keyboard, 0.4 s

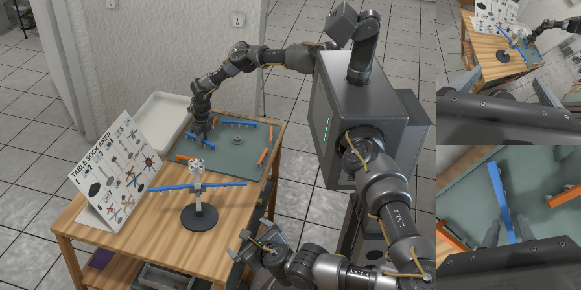R -83 1332 1599, 0 100 0, 59 0 81, 38. L 71 978 765, -34 52 78, 76 -33 55, 110. Base. Camera 1368, -1 65 76, 100 1 0

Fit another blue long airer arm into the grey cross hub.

R> x38
